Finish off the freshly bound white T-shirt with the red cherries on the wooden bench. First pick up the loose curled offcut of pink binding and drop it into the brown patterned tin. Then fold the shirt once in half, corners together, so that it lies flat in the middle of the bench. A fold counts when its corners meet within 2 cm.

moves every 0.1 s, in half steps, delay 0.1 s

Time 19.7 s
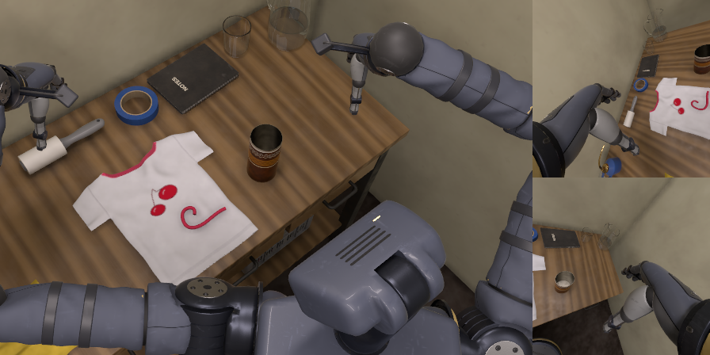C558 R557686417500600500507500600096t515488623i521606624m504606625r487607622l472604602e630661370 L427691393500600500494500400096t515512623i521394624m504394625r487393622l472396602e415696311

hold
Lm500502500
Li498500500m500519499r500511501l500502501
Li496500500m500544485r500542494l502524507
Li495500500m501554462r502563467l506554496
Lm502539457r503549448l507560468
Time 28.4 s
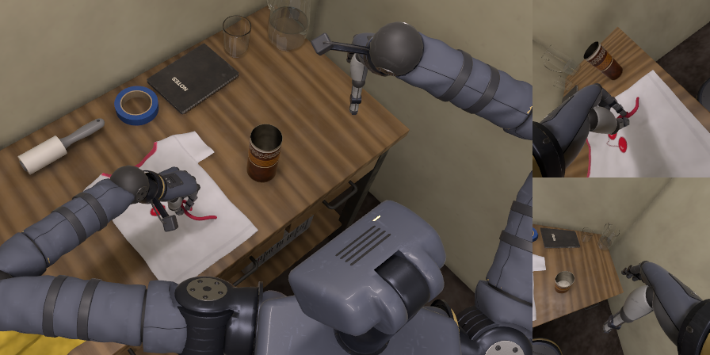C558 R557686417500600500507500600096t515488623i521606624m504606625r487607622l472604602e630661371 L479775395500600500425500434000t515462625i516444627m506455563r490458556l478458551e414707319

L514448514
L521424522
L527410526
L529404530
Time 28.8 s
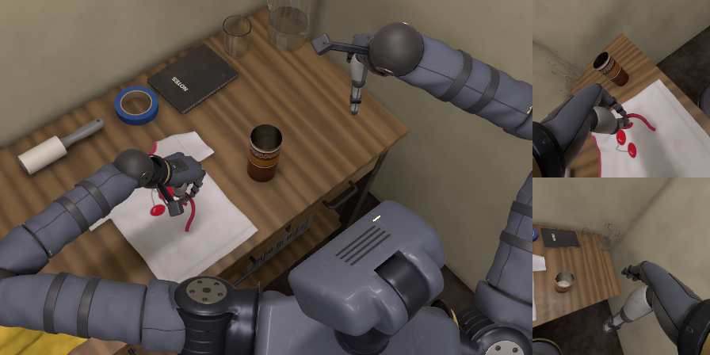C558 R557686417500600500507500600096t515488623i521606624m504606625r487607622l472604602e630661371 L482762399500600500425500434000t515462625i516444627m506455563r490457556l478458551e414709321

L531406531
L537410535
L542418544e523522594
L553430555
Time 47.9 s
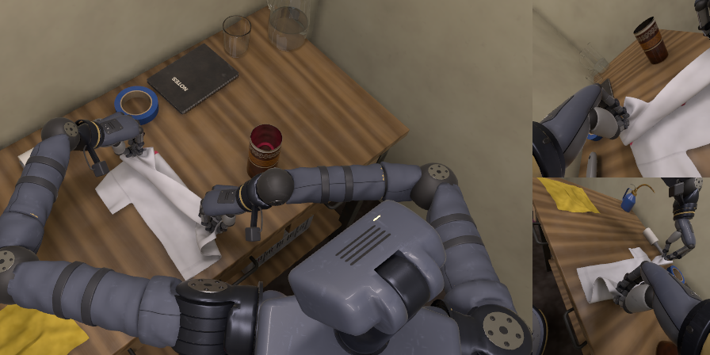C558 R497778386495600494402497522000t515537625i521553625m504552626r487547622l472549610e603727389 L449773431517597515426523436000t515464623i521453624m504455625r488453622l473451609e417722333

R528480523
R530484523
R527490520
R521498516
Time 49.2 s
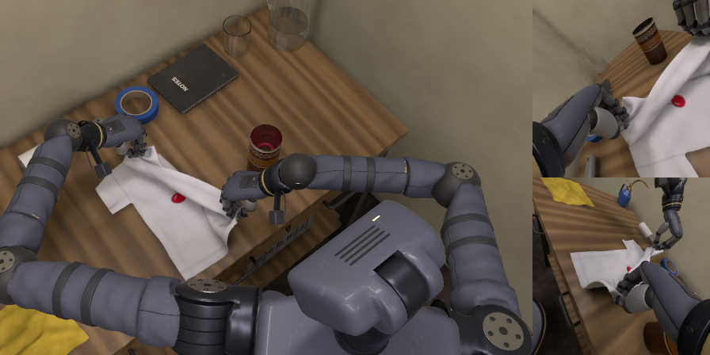C558 R509777395495600494402496522000t515537625i521553625m504552626r487549622l472549610e614725389 L450774431517597515426523436000t515464623i521453624m504455625r488453622l473451609e416722333

R510516505
R503508503 L502500499
hold
R502500499
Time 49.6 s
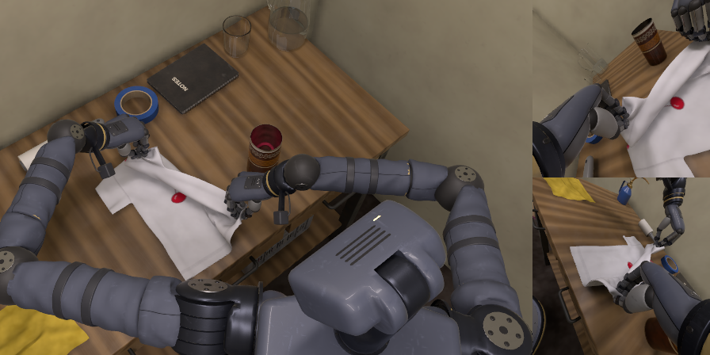C558 R511780396495600494402496522000t515537625i521553625m504552626r487549622l472549610e617727388 L452774431517597515426523436000t515464623i521453624m504455625r488453622l473451609e416722333

hold
hold
hold
R484498487 L491506493502500499500
R468498474 L479514484503500497500
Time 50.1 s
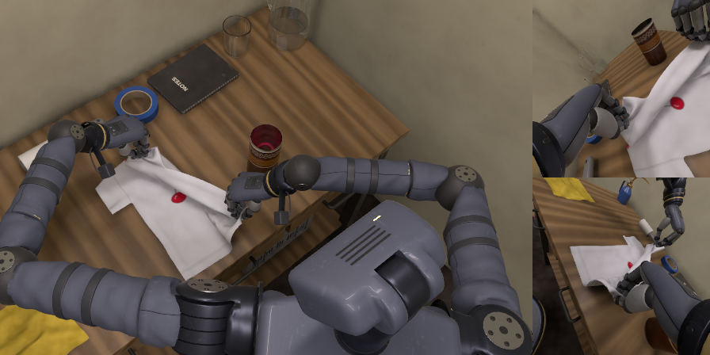C558 R511780396495600494402496522000t515537625i521553625m504552626r487549622l472549610e617727388 L452774431517597515426523436000t515464623i521453624m504455625r488453622l473451609e416722333

R461498466 L473518480504500494500
R459498464498500501500 L471522481506500493500
R459500464496500506500 L474524482506500493500
R461502466493500509500 L476526483506500493500
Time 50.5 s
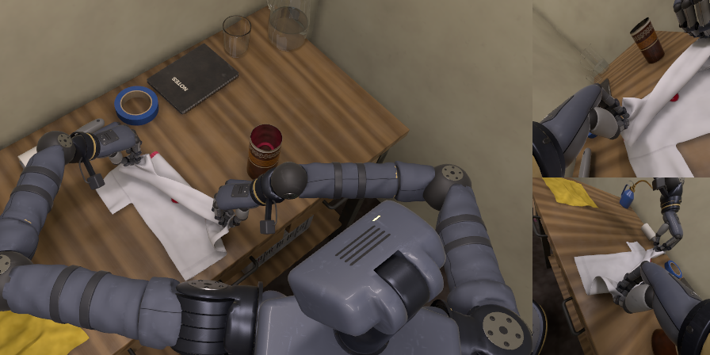C558 R503780389495600493402496521000t515537625i521553625m504552626r487548622l472549610e609728389 L447778427521596518427528437000t515464623i521453624m504455625r488453622l473451609e415719330

R461506466492500512500 L478526483506502493500
R460508468492500512500 L476526483506502493500
R463514469492500512500 L476524483504500494500
R465518471492500512500 L478522483505500496500
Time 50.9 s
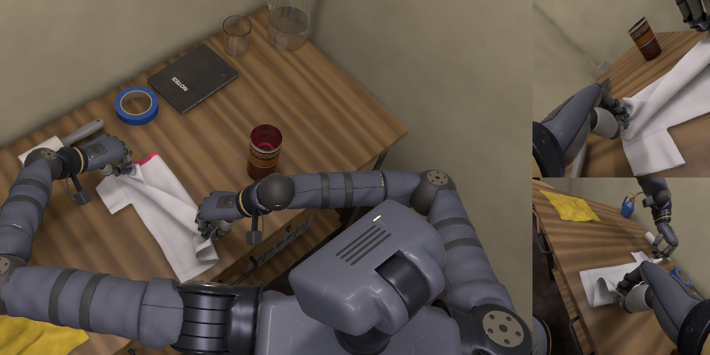C558 R494781382487598488403490522000t515538625i521553625m504552626r487548622l472549610e604732388 L442784424526594522428534439000t515464623i521453624m504455625r488453622l473451609e415719328

R474518476495500508500 L484518485503500497500
R482514486498502505500 L488514490
R488508492 L493508494
R496504495498500501500 L497504497500500500500
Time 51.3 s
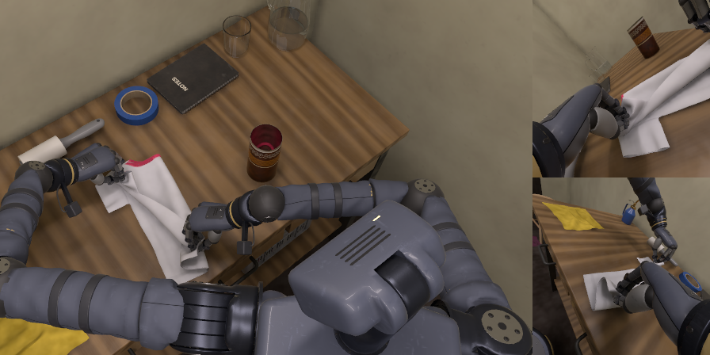C558 R487784377481597484404485523000t515538625i521553625m504552626r487548622l472549610e600738386 L438788421528593524429537440000t515464623i521453624m504455625r488453622l473451609e415719327

hold
hold
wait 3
Rt502516494i500493497m500495497r500502500l500502500 Lt501490497i499506498m501501499r500498500l499498500
Rt501504498i500503500m500505499r500509500l499507501 Lt500499499i500494501m500490501r499488501l498492501
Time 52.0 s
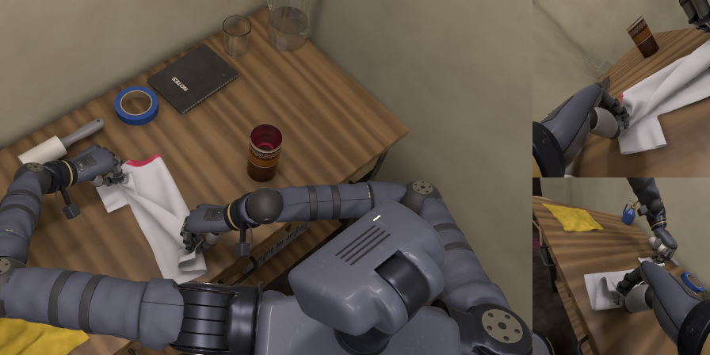C558 R487785376481597483404485523000t515538625i521553625m504552626r487548622l472549610e599738385 L437788420528593524430537440000t515464623i521453624m504455625r488453622l473451609e415719327

Rt501489500i500515501m500516500r500519501l499518501 Lt500510501i500480502m500477503r499476502l498479501
Rt500484500i500518500m500514499r500521501l500519500 Lt500513501i500476501m500476501r500483500l500478500
Rt500484501m500514500r501513499 Lt500512501i500480499r501492498l502486499
Rm500507500r500507499l501507499 Li500490499r501494498l502494499
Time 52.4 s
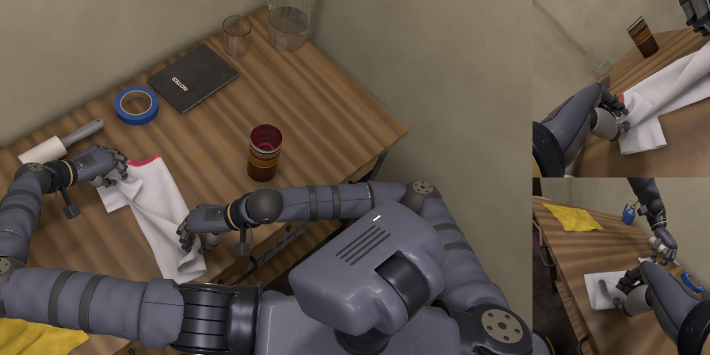C558 R487785376481597483404485523021t515530624i521566626m504565625r487565623l471565611e599738385 L437788420528593524430537440021t515472624i521438626m504435627r487433623l471432611e415719327

Rt500497500l501505499
Lr500496500
hold
Li500501500
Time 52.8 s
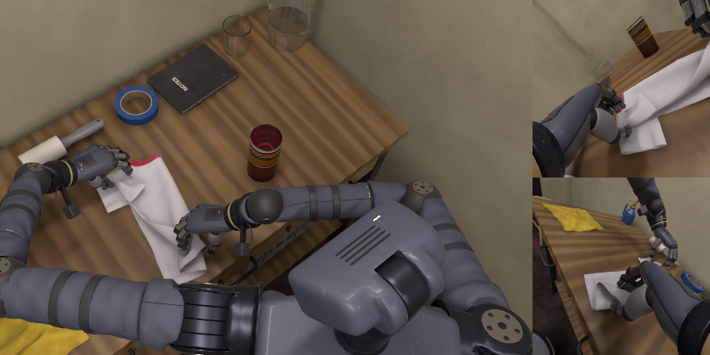C558 R487785376481597483404485523036t515522624i521572625m504572625r487572622l472574609e599738385 L437788420528593524430537440035t515478624i521428625m504428626r488428621l473426610e415719327

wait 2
R500496500 L496496495
R501492502 L486492491
R503488501 L480490488
R504488500 L480490488
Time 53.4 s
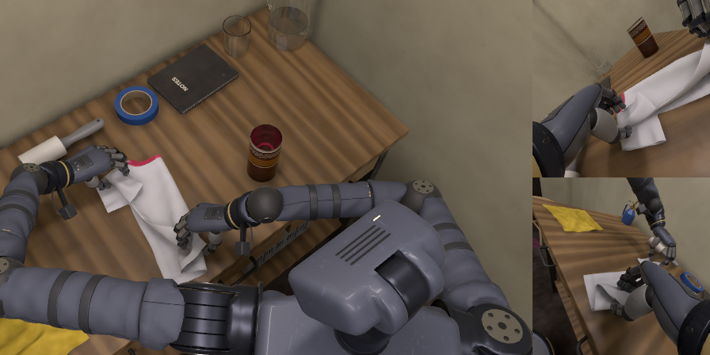C558 R487784376481597483404485523036t515522624i521572625m504572625r487572622l473574609e599738385 L435787419528593524430537440035t515479624i521429625m504428626r488428621l473426610e415718326

R504490500 L483490489e500492494
R503490503 L483488489e498498488
R503490503 L486488491e498502488
R505492502 L485486489e497508486
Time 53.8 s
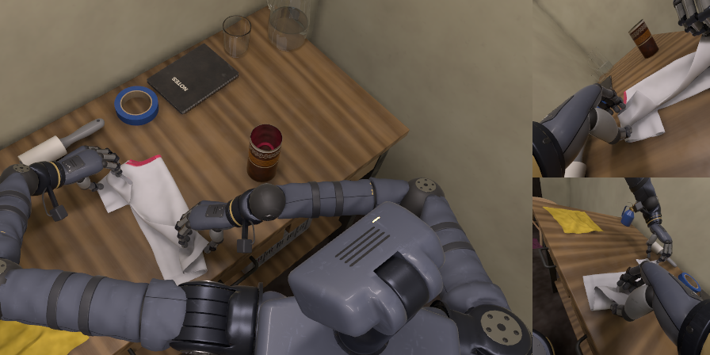C558 R487782377481597483404485523036t515522624i521572625m504572625r487572622l473574609e600737386 L432785417529593524429537440035t515479624i521429625m504428626r488428621l473426610e414716325

R507494502 L480482488
R508494503 L478480487499500503500
R506490504 L478478487
R506492504 L483480489
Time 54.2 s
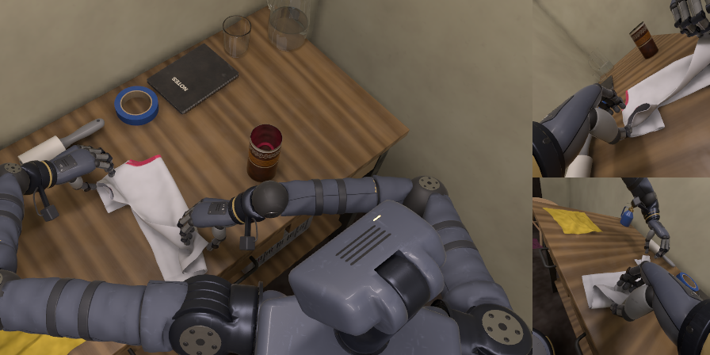C558 R489780378481597483404485523036t515522624i521572625m504572625r487572622l473574609e602735386 L428782415528593524429536440035t515478624i521429625m504428626r488428621l473426610e414718322

R508492503 L486482491498500501500
R514490508 L482468487492500507500
R522490513 L477444479489500515500
R527490515 L479434474486500518500
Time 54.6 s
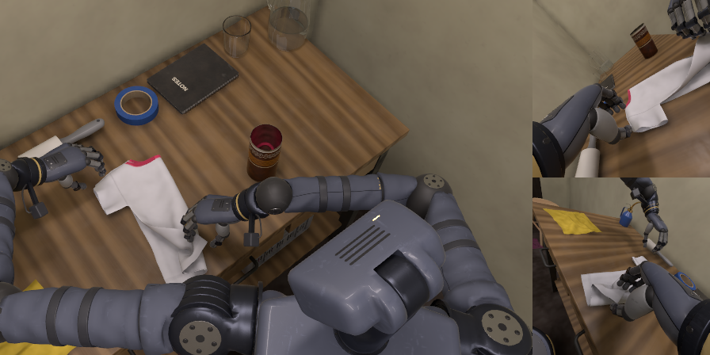C558 R491778379481597483404485523036t515522624i521572625m504572625r487572622l473574609e603734387 L424776412524595520428532439035t515478624i521429625m504428626r488428621l473426610e414721317

R529492515 L484436474483498517500
R525494514 L488440479485500516500
R522496513 L491448482488500513500
R519498510 L492456486491500510500
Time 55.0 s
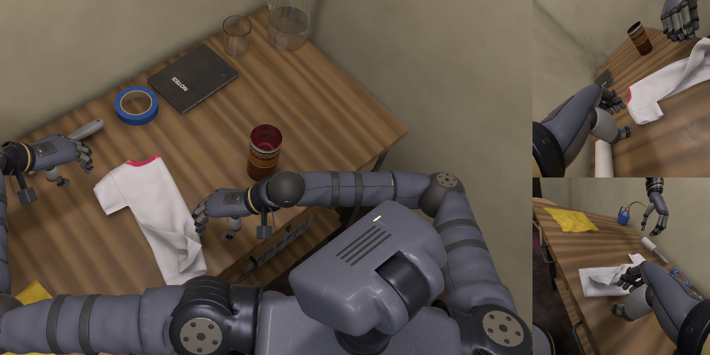C558 R497777382481597483404485523036t515522624i521572625m504572625r487572622l473574609e609733388 L420762407511599510425515436035t515478624i521429625m504428626r488428621l473426610e415723313

R516498507 L493464488494500507500
R508496505 L496476491
R503498503 L498488494496500501500
hold
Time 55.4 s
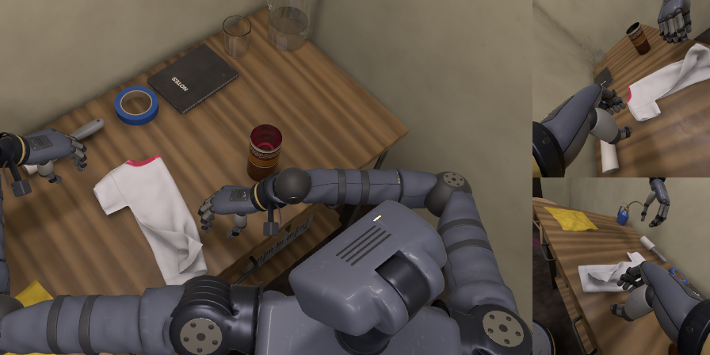C558 R499776383481597483404485523036t515522624i521572625m504572625r487572622l473574609e612732388 L418756404507600507425510435035t515478624i521429625m504428626r488428621l473426610e415723313

hold
R502500499
hold
R500500500501500502500t500499500i500501500m500501500r500502500l500502500 L502500499t500501500i500498500m500498500r500498500l500498500
